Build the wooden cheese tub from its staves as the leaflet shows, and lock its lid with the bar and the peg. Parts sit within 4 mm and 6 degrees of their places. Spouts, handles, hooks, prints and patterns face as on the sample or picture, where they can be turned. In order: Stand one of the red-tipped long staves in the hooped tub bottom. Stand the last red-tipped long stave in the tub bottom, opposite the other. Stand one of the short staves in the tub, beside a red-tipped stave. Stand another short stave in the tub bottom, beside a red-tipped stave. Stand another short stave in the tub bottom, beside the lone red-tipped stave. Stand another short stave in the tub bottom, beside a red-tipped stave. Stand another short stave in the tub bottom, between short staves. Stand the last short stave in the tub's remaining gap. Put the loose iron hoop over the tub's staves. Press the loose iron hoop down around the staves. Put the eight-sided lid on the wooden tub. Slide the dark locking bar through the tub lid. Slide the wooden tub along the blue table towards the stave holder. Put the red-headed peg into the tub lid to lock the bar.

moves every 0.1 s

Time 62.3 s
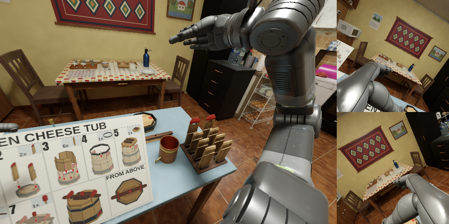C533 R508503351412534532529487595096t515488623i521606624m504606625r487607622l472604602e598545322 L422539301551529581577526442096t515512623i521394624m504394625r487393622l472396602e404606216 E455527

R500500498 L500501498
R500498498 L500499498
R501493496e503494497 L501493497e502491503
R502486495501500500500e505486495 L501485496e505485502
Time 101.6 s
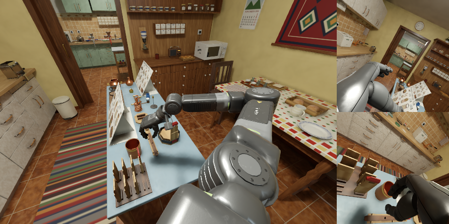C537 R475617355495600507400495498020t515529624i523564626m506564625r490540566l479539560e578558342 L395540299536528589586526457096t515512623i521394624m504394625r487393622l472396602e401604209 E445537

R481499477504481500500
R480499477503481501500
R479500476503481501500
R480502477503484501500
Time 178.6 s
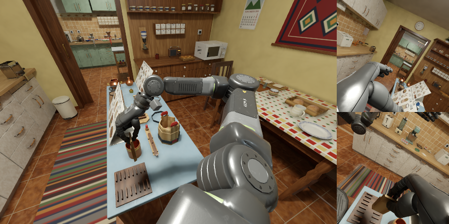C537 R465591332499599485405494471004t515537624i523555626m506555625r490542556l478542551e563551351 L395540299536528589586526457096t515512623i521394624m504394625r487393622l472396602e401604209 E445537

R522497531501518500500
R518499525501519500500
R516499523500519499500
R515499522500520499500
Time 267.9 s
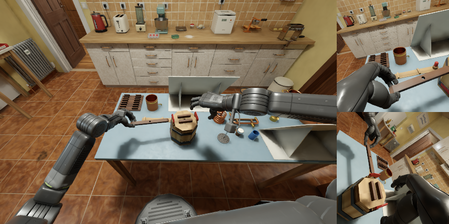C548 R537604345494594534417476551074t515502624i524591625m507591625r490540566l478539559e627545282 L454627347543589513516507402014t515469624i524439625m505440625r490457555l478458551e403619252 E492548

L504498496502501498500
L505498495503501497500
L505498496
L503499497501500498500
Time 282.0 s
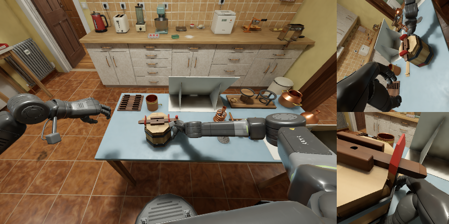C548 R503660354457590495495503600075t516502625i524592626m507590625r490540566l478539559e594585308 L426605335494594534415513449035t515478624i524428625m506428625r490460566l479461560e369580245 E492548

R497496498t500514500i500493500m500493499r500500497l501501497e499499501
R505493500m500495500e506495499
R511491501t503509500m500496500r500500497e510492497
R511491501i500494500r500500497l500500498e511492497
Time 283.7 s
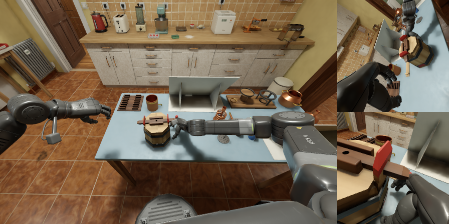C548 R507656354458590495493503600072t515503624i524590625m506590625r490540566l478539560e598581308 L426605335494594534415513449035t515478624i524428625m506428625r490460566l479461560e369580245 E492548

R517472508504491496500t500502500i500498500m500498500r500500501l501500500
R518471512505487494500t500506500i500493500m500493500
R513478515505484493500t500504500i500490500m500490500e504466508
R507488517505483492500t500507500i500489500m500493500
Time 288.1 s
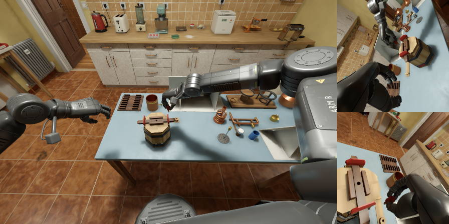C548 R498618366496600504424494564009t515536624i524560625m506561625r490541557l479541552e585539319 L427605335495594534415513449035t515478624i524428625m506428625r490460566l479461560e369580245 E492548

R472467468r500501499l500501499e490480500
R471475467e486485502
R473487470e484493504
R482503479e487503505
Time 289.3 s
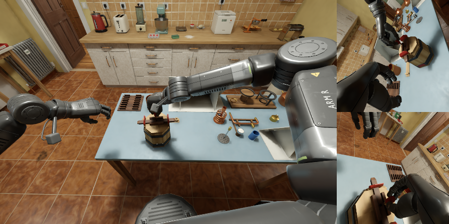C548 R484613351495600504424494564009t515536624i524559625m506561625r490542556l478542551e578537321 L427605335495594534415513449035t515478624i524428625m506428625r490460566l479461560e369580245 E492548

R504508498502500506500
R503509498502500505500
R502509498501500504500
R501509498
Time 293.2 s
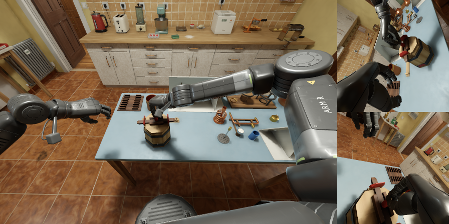C548 R484616351488599506424487564000t515542624i524549625m506550625r490540563l479539557e581543321 L427605336495594534415513449035t515478624i524428625m506428625r490460566l479461560e369580245 E492548

R501509499t501506498m500497499l500501498
R501511499r499501499
R501511499
R502513499
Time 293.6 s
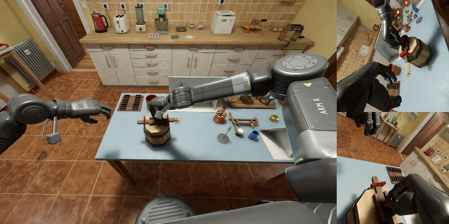C548 R484619352487599507424486564000t515541624i524549625m507549625r490541561l478540554e581545322 L426605336494594534415513449035t515478624i524428625m506428625r490460566l479461560e369580245 E492548

R502514499
Rl501500501
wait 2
R501516500
R501518500
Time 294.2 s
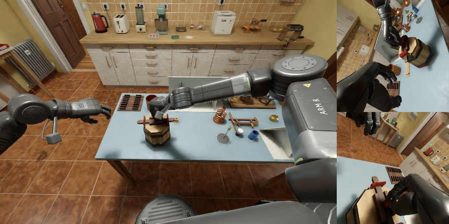C548 R483619352487599507424485564000t515541624i524549625m507549624r490541561l479540555e581546322 L426605336494594534415513449035t515478624i524428625m506428625r490460566l479461560e369580246 E492548

hold
hold
hold
R502508500
R503496499i499496499
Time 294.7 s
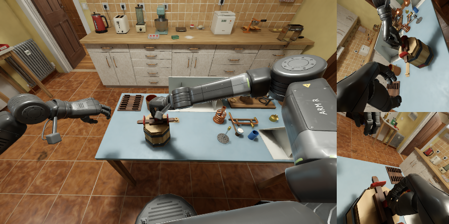C548 R484619352487599507424486564000t515542624i524549625m507549625r490541561l479540555e581546322 L426605336494594534415513449035t515478624i524428625m506428625r490460566l479461560e369580246 E492548

R511480499501500499500t500499500i500503501m500504501r500500501l500500501e510480494
R522465497503499499500t500487501i501515502m500516501r500499503l500500502
R538469494506498498500t500478501i500521501m500521501r500499505l500500503
R549482492507497498500t500479500i500520500m500521500r500499503l500500502
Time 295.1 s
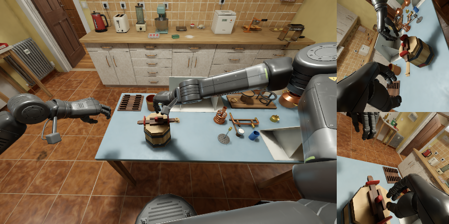C548 R493609350489599511423485562016t515531625i525561627m507563626r490540564l478540557e590537316 L427605335495594534415513449035t515478624i524428625m506428625r490460566l479461560e370580244 E492548

R555492493508496498500i499514499r500500502l500500502
R555495494508496497500e547499467
R554497493508497497500e543499464
R554497493508497497500l501499501e544506459
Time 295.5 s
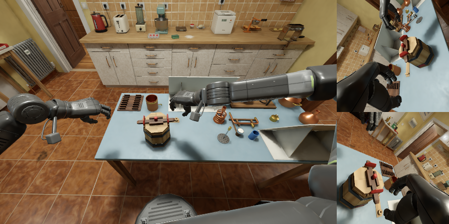C548 R512607349492598521420481557041t515519624i524574626m507575626r490540566l478540559e609537304 L426605336494594534415513449035t515478624i524428625m506428625r490460566l479461560e369580245 E492548

R553496493508496497500e546518453
R551497493508496497500e540521452
R541497494506498498500e528518460
R529497496504499498500e519513470
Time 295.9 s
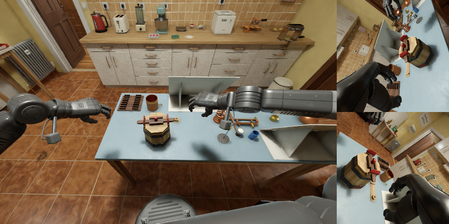C548 R535605347494594532417477550042t515518624i524575626m507575626r490540566l479539560e625544285 L426605336494594534415513449035t515478624i524428625m506428625r490460566l479461560e369580245 E492548

R514499498502499498500
R504500500501499499500
hold
hold
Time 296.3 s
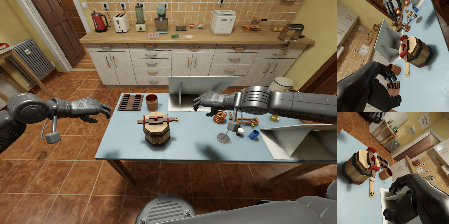C548 R538605347495594534416477549042t515518624i524575626m507575626r490540566l479539560e627546281 L426604336494594534415513449035t515478624i524428625m506428625r490460566l479461560e369580245 E492548

hold
hold
hold
hold
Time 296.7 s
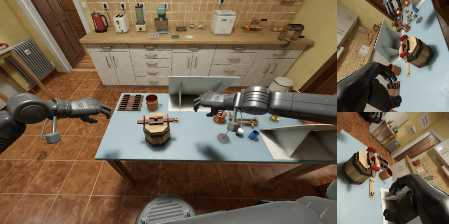C548 R538605347495594534416477549042t515518624i524575626m507575626r490540566l479539560e627546281 L426604336494594534415513449035t515478624i524428625m506428625r490460566l479461560e369580245 E492548

hold
hold
hold
hold
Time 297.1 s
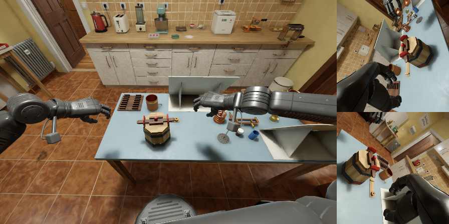C548 R538605347495594534416477549042t515518624i524575626m507575626r490540566l479539560e627546281 L426605336494594534415513449035t515478624i524428625m506428625r490460566l479461560e369580245 E492548

done
